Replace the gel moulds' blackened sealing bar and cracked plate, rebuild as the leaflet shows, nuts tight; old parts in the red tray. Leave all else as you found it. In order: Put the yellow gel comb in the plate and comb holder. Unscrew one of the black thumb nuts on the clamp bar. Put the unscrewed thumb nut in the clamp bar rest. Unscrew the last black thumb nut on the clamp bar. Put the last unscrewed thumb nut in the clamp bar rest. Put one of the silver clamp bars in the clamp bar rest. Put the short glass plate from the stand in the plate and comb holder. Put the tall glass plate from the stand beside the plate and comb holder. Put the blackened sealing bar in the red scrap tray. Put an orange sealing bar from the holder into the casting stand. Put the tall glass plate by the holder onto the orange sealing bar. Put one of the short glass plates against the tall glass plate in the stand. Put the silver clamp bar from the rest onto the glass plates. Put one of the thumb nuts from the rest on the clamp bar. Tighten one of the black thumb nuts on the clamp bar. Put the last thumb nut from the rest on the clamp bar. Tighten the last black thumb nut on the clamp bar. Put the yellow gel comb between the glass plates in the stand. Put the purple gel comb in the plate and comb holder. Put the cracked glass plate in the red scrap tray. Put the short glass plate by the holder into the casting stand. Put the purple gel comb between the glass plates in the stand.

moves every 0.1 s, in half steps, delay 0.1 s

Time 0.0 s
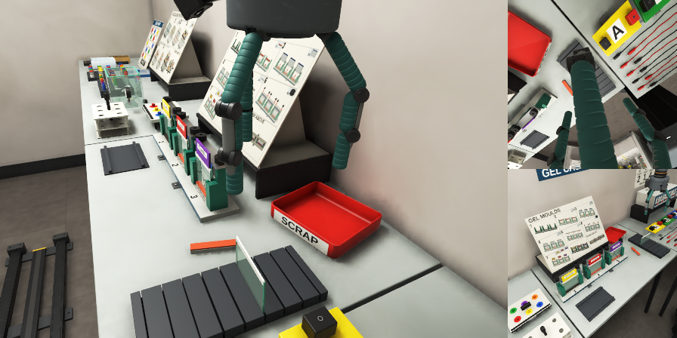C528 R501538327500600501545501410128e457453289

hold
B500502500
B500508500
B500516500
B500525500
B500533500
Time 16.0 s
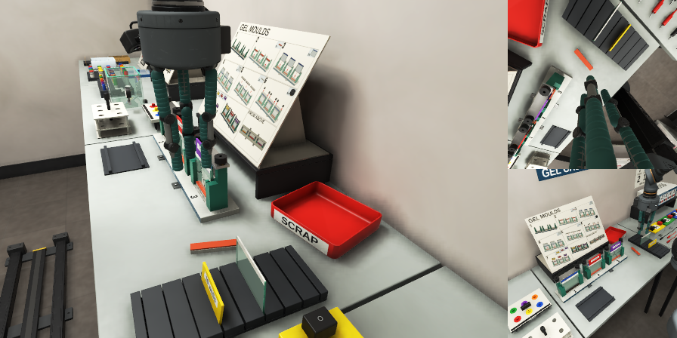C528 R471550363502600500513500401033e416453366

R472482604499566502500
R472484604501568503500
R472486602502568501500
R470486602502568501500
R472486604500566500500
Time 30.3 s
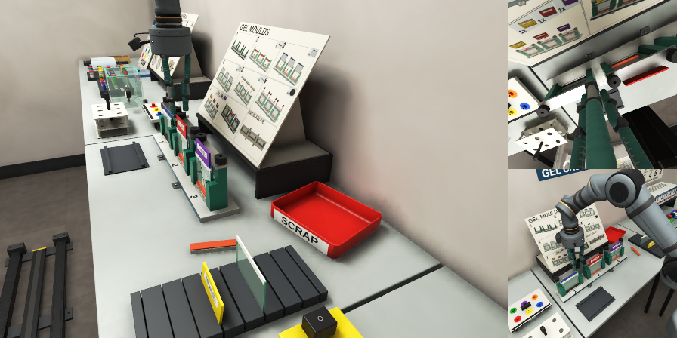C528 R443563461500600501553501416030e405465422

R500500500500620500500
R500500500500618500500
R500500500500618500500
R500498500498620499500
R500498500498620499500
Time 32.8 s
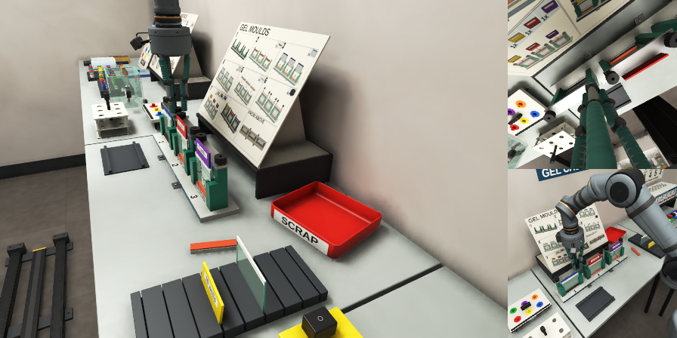C528 R443563461500600501574500433024e406465420

R502500501500380500500
R502500501500380500500
R502500501498380499500
R502500501498382499500
R502500501498380499500
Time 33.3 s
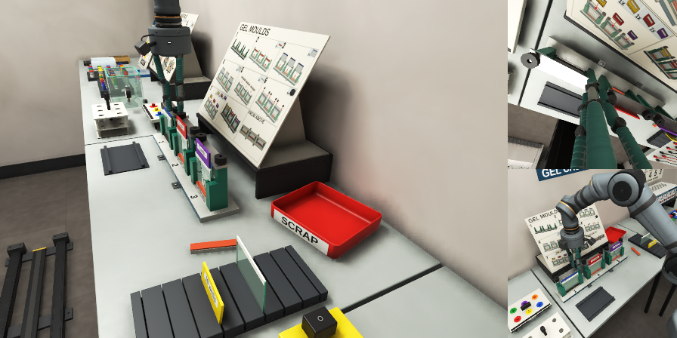C528 R443563461500600501593499538024e408466418

R502500501498380499500
R502500501500380500500
R502500501500380500500
R502500501500380500500
R502500501500388500500
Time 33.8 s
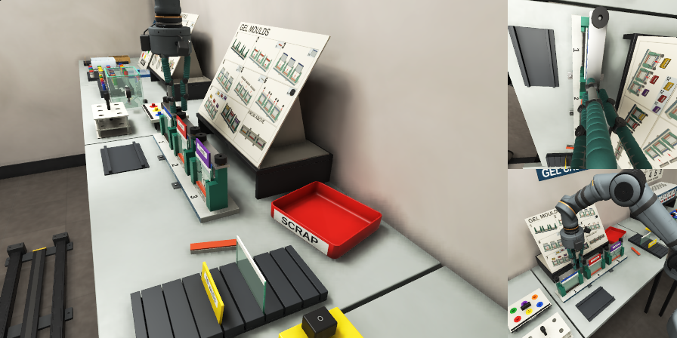C528 R443563461500600501495499600024e410467417

R502500501500430500500
R502500501500474500500
hold
hold
R502500501501500498510
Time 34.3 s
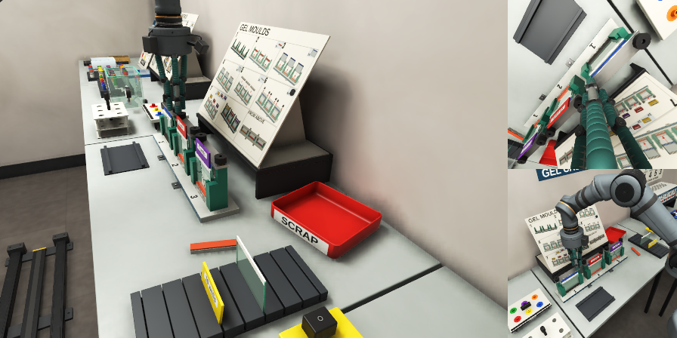C528 R443563461500600501464499593024e410467416

R502500501501500498506
hold
hold
R498500499499510502500
R498500499499550502500
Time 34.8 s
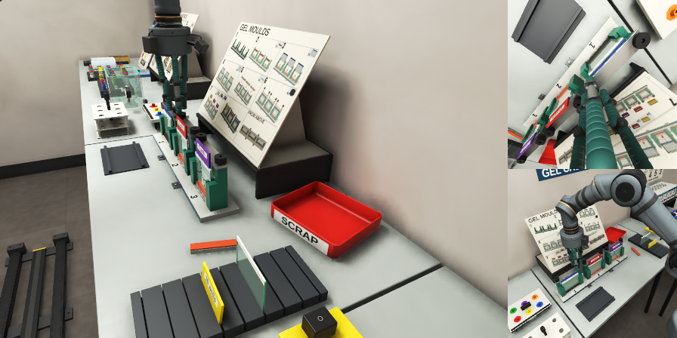C528 R443563461500600501465499594030e410467416

R500500500500594500500
R500500500500616500500
R500500500500620500500e490494511
R500500500500620500500
R497500501500620500500
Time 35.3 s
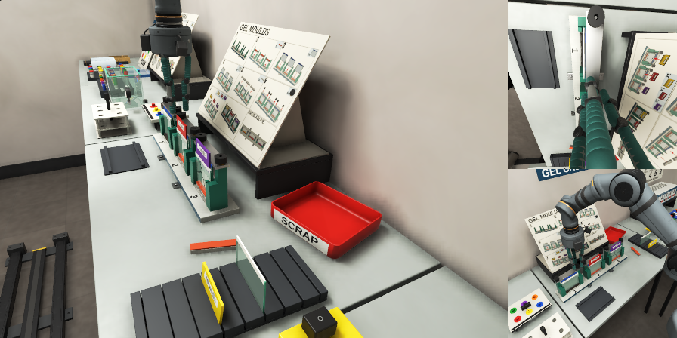C528 R443563460500600501553499585030e408466418

R500500500498620499500
R501500498500620500500
R500500500500620500500
R500500500500620500500
R500500500500620500500
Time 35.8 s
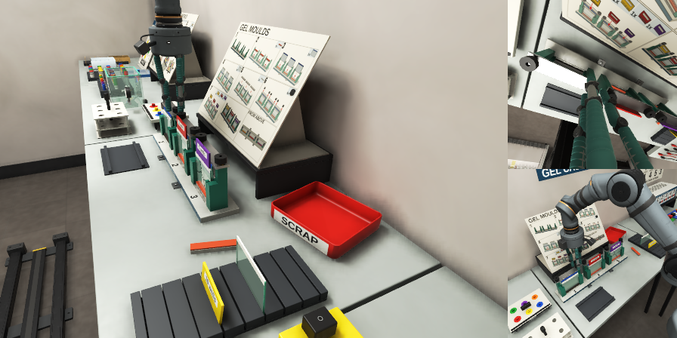C528 R443563460500600501599500489030e407465420

R500500500500620500500
R500500500500620500500
R500500500500620500500
R500500500500620500500
R500500500498620499500
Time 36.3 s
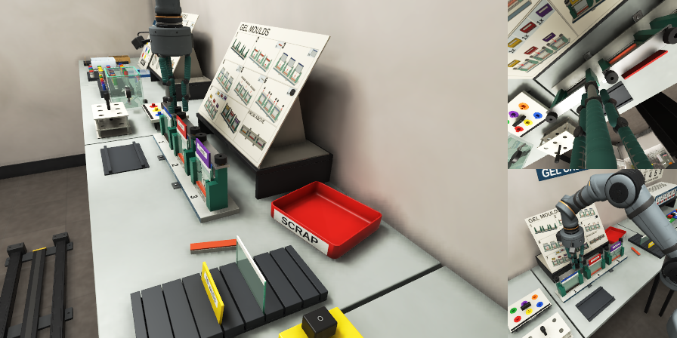C528 R443563460500600501533501406030e405465422

R500500500498620499500
R499500502501620498500
R500500500501620498500
R498500499500620500500
R500500500500620500500
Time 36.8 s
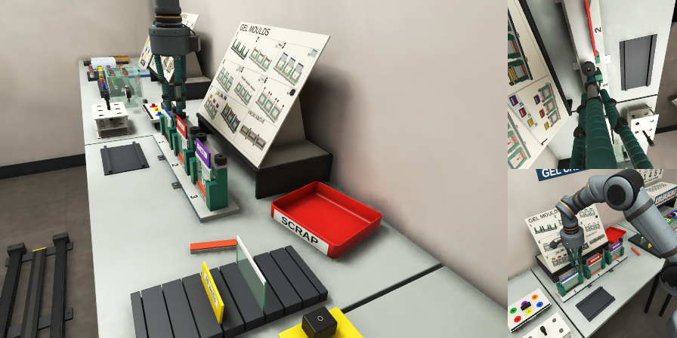C528 R443563461500600501430501429030e403466424

R500500500500610500485
R500500500500570500500
hold
hold
hold
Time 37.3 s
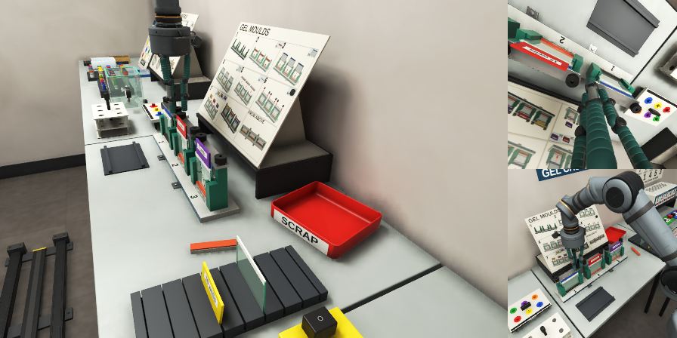C528 R443563461500600501401500486024e402467424

hold
R500500500498492499500
R500500500498450499500
R500500500500406500500
R500500500500384500500
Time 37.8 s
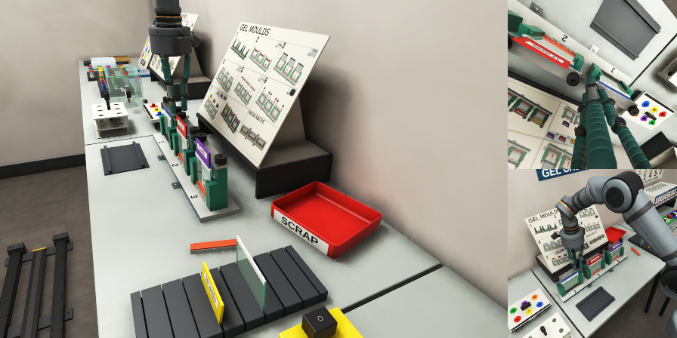C528 R443563461500600501408500461024e403466424

R500500500500380500500
R500500500500380500500
R500500500500380500500
R500500500500380500500
R500500500500380500500
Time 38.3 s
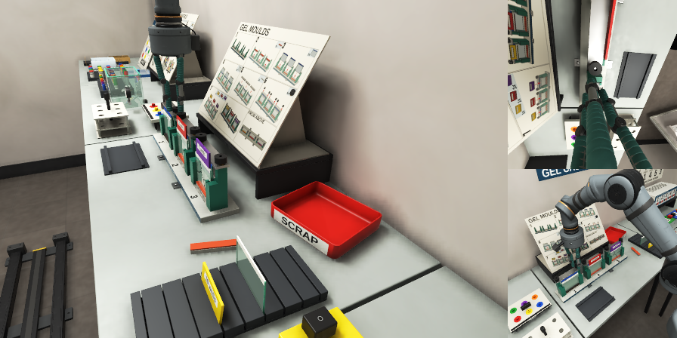C528 R443563461500600501494501400024e405465422

R500500500500380500500
R500500500500380500500
R500500500500382500500
R500500500500380500500
R500500500500380500500
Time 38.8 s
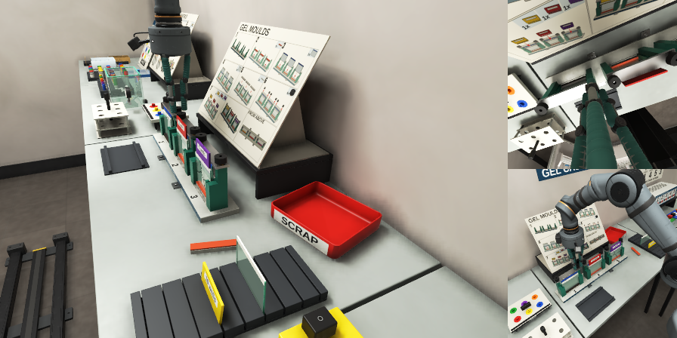C528 R443563461500600501587500451024e407465420

R502500501500380500500
R502500501500380500500
R502500501500380500500
R502500501500380500500
R502500501500380500500
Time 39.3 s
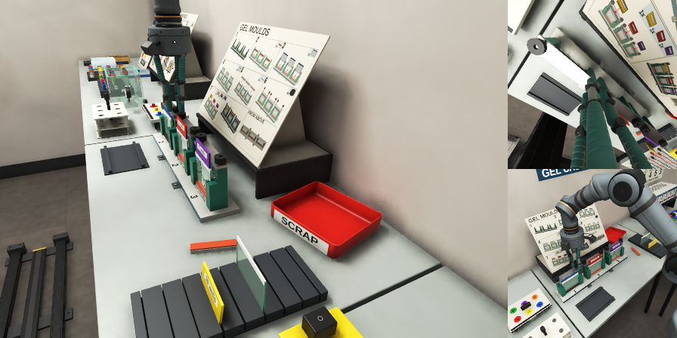C528 R443563461500600501582499557024e409466418

R502500501500380500500
R502500501500380500500
R500498500500380500500
R500494500500388500500
R500496500500430500500
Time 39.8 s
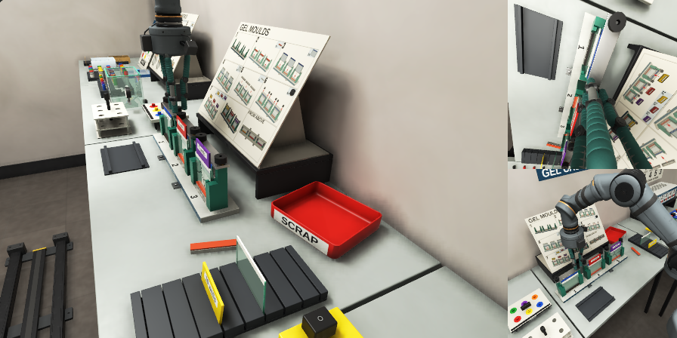C528 R443563461500600501485499599024e410467416

hold
R500500500500496500500
hold
hold
R500486500
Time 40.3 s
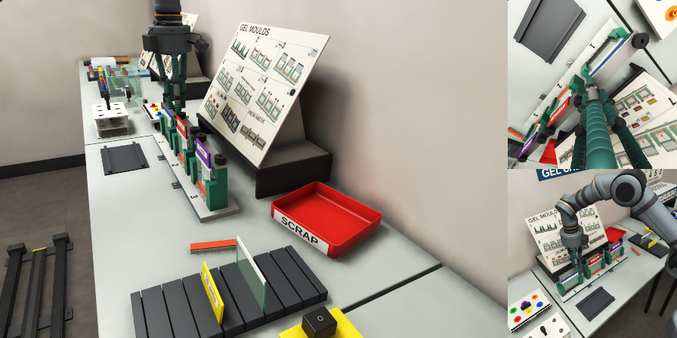C528 R443562461500600501464499593024e410467416

R499472497500504500500
R489468490500518500500
R477478482500538500500
R463498471500564500500e472466484
R455518464500586500500
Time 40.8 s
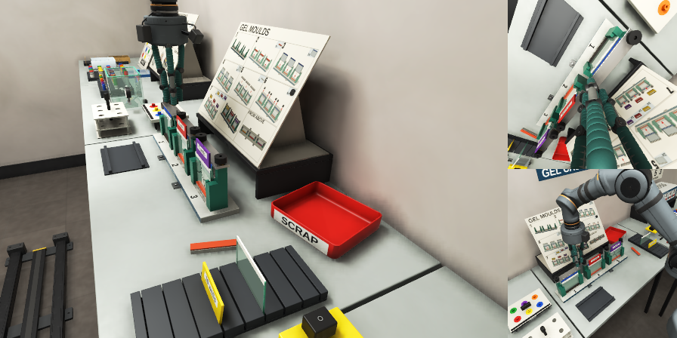C528 R440557458500600501484499599024e406461412

R453530463498598499500
R458536463497604501500
R460538463499606502500
R460536468502606501500
R460536468500608500500
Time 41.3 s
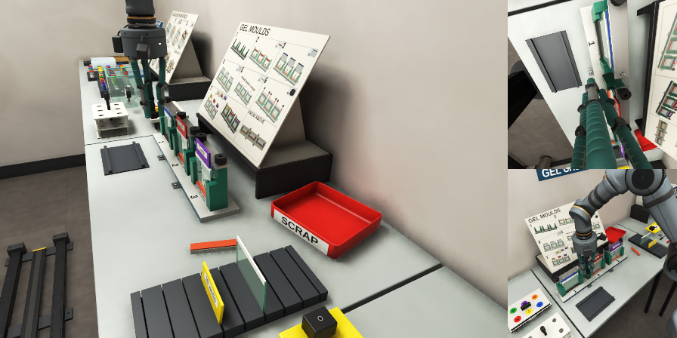C528 R428566448500600501570499571024e399455410

R460536468499608502500
R461540466499608502500
R461544466500606500500
R458554467500600500500
R461560470500588500500
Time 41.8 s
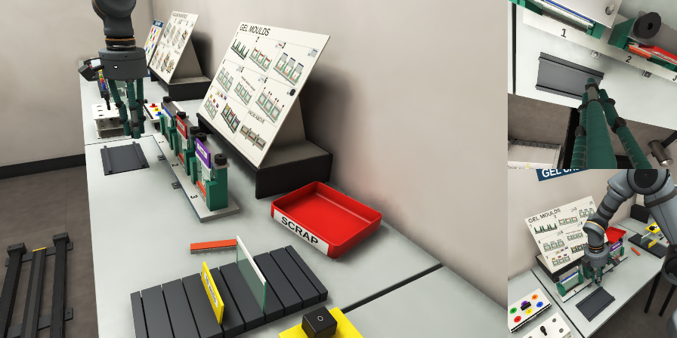C528 R416579438500600501596500471024e397455412

R473560478500560500500
R487552487500530500500
R496540494500512500500
R500528500
R500514500
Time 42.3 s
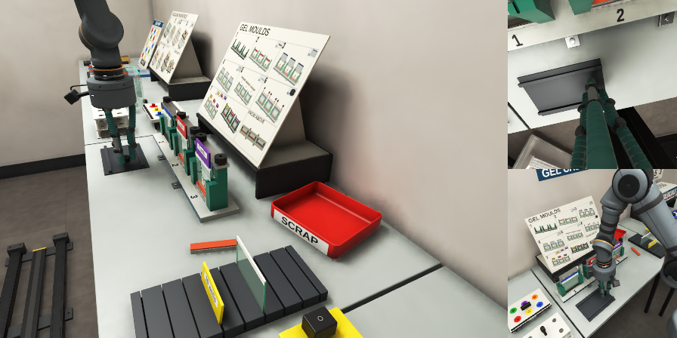C528 R413591434501600501583500444024e401461420

hold
hold
R500500500500500500510
hold
hold
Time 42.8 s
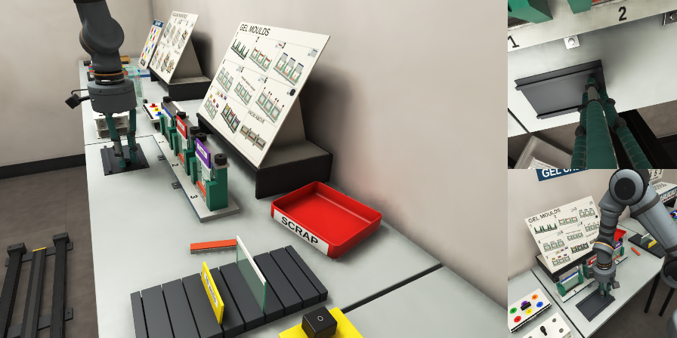C528 R413592435501600501583500444027e401462420

hold
R500492500
R500478500
R501456503500504500500
R503432505499510502500
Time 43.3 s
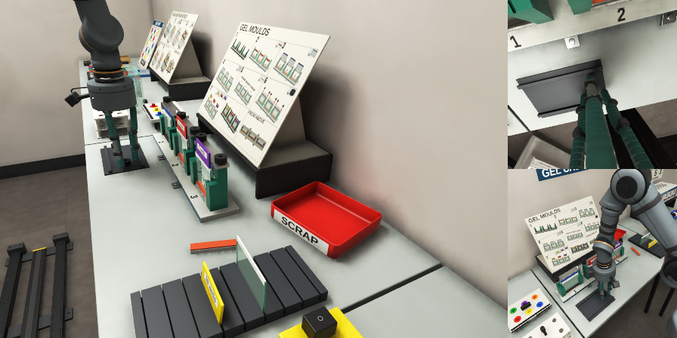C528 R413589435501600501583500444034e399458417

R505414516499530502500
R510404533500558500500
R514408547498582499500
R517422556498598499500
R520438559500604500500
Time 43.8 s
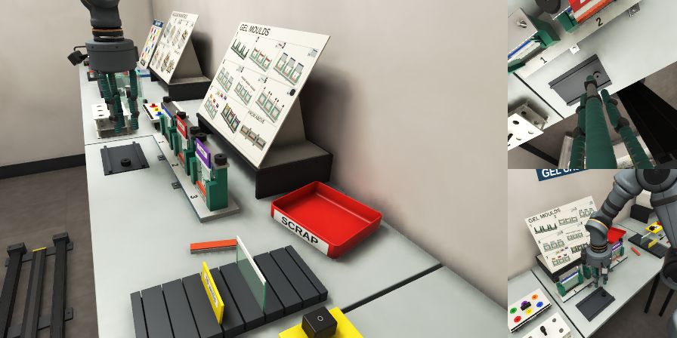C528 R415565442500600501547501412034e387450409

R520448559500606500500
R520456561500608500500
R521462564500608500500
R521466564500606500500
R521470564501604498500
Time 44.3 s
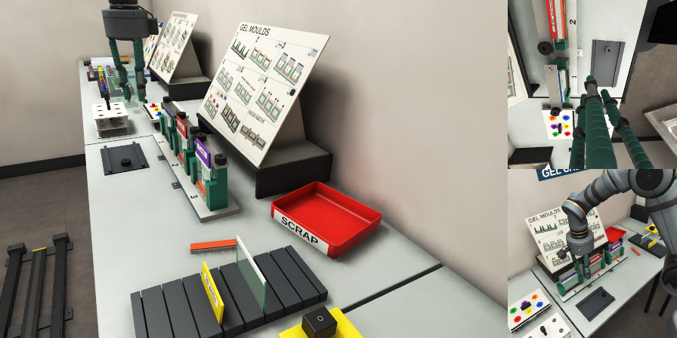C528 R420552459500600500452500412034e387454418

R520472566501606498500
R521476568501606498500
R523486569501602498500
R525500571503598499500
R522520566503588499500
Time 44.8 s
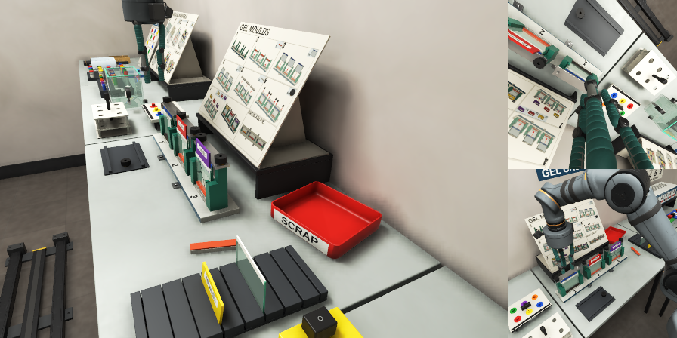C528 R426546477500600500401500490034e391465432

R520546555501574498500
R513564538501552498500
R508568520503526499500
R504556506503508499500
R500538500
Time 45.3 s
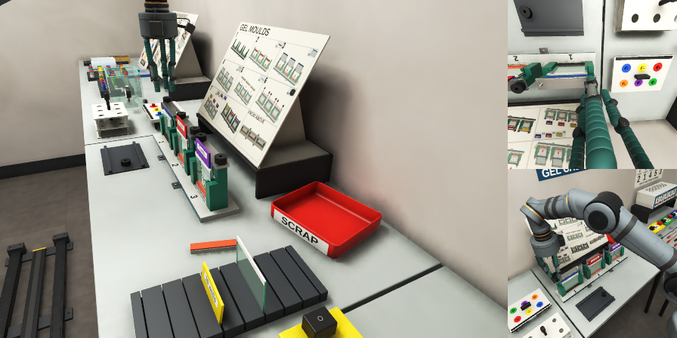C528 R429560487500600500408500539034e395477440

R500522500
hold
R500502500
hold
hold
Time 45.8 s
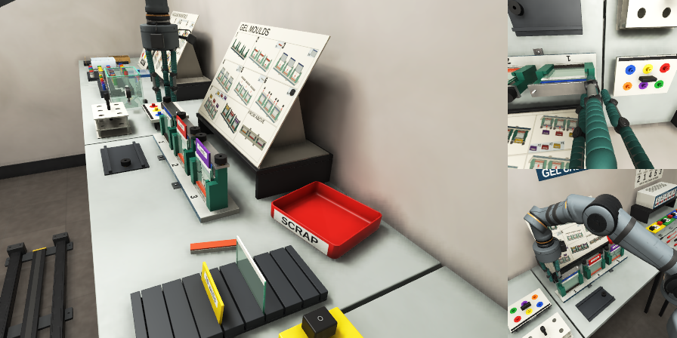C528 R429564487500600501408500538034e394477441

R500500500500500500480
hold
R500500500
hold
hold
hold
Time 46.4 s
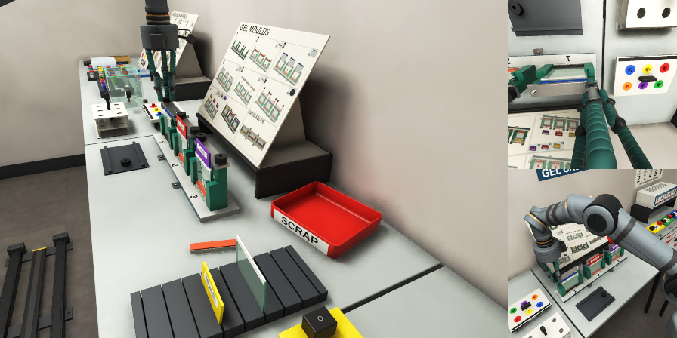C528 R429564487500600501408500538024e394477441

hold
hold
R500500500500474500500
R500500500500426500500
R500500500500390500500
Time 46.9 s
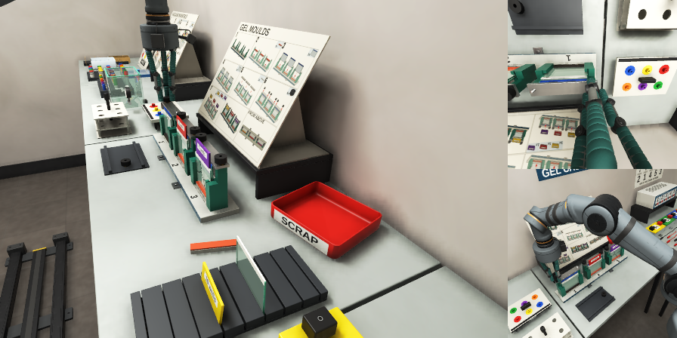C528 R429564487500600501403500525023e395477440

R500500500500380500500
R500500500500380500500
R500500500498380499500
R500500500498380499500
R500500500498380499500
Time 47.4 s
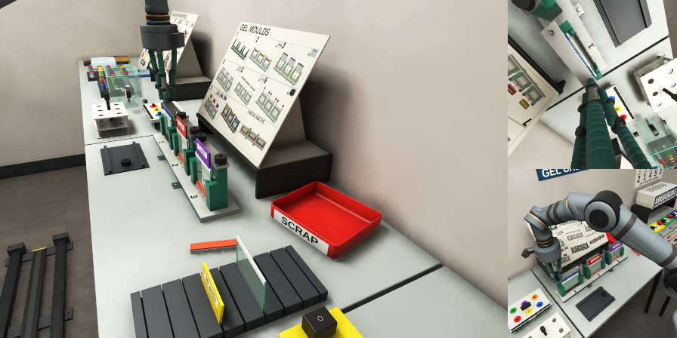C528 R429564487500600501435501424023e397476439

R500500500498380499500
R500500500498380499500
R500500500498380499500
R500500500498380499500
R500500500498380499500
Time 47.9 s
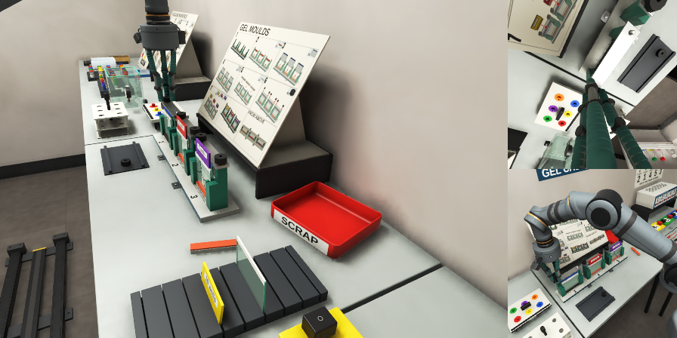C528 R429564487500600501540501408023e399476437

R502500501500380500500
R502500501500380500500
R502500501498380499500
R500500500498380499500
R500500500500380500500
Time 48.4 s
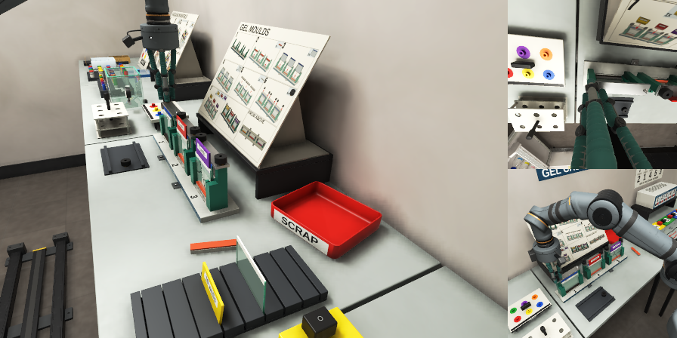C528 R429564487500600501600500496023e401477436

R502500501500380500500
R502500501498380499500
R502500501500380500500
R502500501500380500500
R502500501500380500500
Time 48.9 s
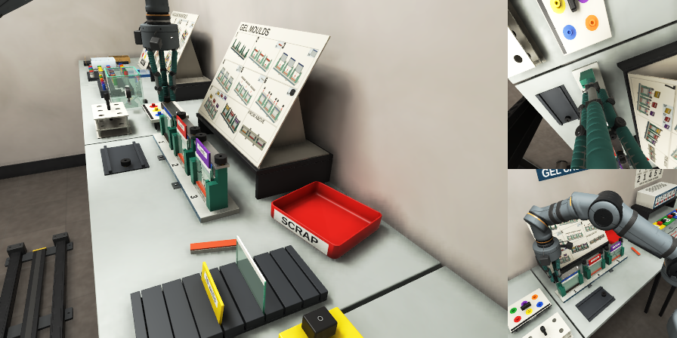C528 R429564487500600501547499588023e402478436

R502500501500380500500
R502500501500406500500
R502500501501454498500
R502500501501488498500
hold
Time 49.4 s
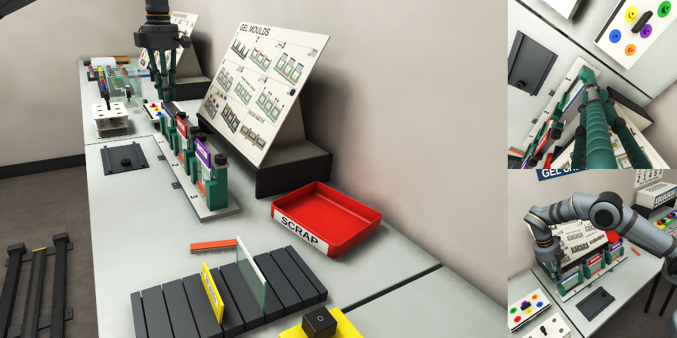C528 R429564487500600501473499596023e403479435

hold
R502500501500500500510
R502500501500500500507
hold
hold
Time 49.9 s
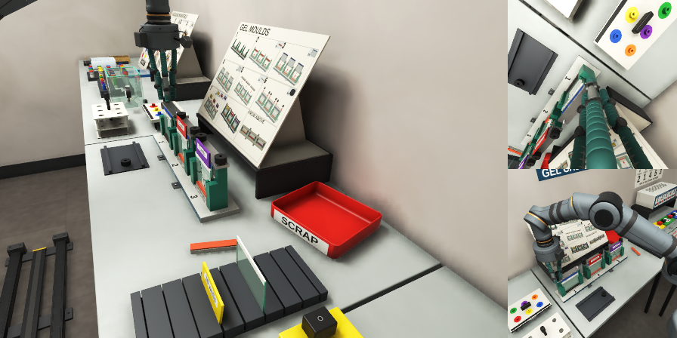C528 R429564487500600501473499596030e403479435

R498500499500526500500
R498500499500572500500
R500500500500604500500
R500500500500614500500
R500500500500614500500
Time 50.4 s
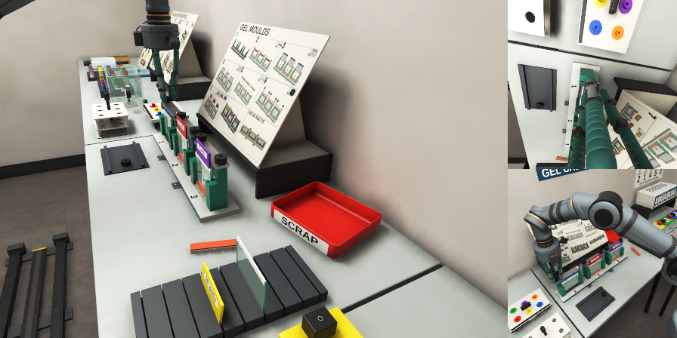C528 R429564487500600501538499592030e402478436

R498500499500614500500
R498500499500616500500
R499500502500616500500
R500500500500616500500
R500500500500616500500
